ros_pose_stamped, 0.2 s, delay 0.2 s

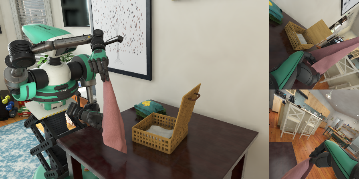R 609 -53 1121, 30 -11 -95, 64 -71 28, 0, tips 17 40 125, 24 51 126, 6 46 125, -11 43 56, -22 42 51. L 538 -55 884, 87 -48 -8, -46 -87 18, 36, tips 15 -21 124, 24 -72 125, 7 -72 125, -10 -40 66, -22 -39 60. Camera 1264 -603 1352, -63 71 -32, 75 66 -3
right_pose: {position: {x: 0.6092, y: -0.0526, z: 1.1209}, orientation: {x: 0.918, y: 0.362, z: 0.119, w: 0.108}}
right_gripper: {position: 0.0000}
right_thumb: {thumb_x: 0.0167, thumb_y: 0.0399, thumb_z: 0.1254}
right_index: {index_x: 0.0237, index_y: 0.0514, index_z: 0.1260}
right_middle: {middle_x: 0.0055, middle_y: 0.0459, middle_z: 0.1253}
right_ring: {ring_x: -0.0105, ring_y: 0.0431, ring_z: 0.0558}
right_little: {little_x: -0.0220, little_y: 0.0419, little_z: 0.0507}
left_pose: {position: {x: 0.5385, y: -0.0552, z: 0.8842}, orientation: {x: 0.724, y: -0.118, z: 0.640, w: 0.227}}
left_gripper: {position: 0.0364}
left_thumb: {thumb_x: 0.0150, thumb_y: -0.0209, thumb_z: 0.1241}
left_index: {index_x: 0.0237, index_y: -0.0721, index_z: 0.1251}
left_middle: {middle_x: 0.0067, middle_y: -0.0725, middle_z: 0.1247}
left_ring: {ring_x: -0.0098, ring_y: -0.0400, ring_z: 0.0657}
left_little: {little_x: -0.0216, little_y: -0.0389, little_z: 0.0599}

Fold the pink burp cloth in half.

right_pose: {position: {x: 0.6092, y: -0.0524, z: 1.1207}, orientation: {x: 0.918, y: 0.362, z: 0.118, w: 0.108}}
right_gripper: {position: 0.0006}
right_thumb: {thumb_x: 0.0165, thumb_y: 0.0607, thumb_z: 0.1172}
right_index: {index_x: 0.0206, index_y: 0.0399, index_z: 0.1218}
right_middle: {middle_x: 0.0051, middle_y: 0.0380, middle_z: 0.1209}
right_ring: {ring_x: -0.0106, ring_y: 0.0428, ring_z: 0.0556}
right_little: {little_x: -0.0214, little_y: 0.0410, little_z: 0.0512}
left_pose: {position: {x: 0.5412, y: -0.0623, z: 0.8838}, orientation: {x: 0.725, y: -0.119, z: 0.639, w: 0.228}}
left_gripper: {position: 0.0363}
left_thumb: {thumb_x: 0.0149, thumb_y: -0.0207, thumb_z: 0.1239}
left_index: {index_x: 0.0242, index_y: -0.0722, index_z: 0.1259}
left_ring: {ring_x: -0.0100, ring_y: -0.0407, ring_z: 0.0652}
left_little: {little_x: -0.0213, little_y: -0.0392, little_z: 0.0595}
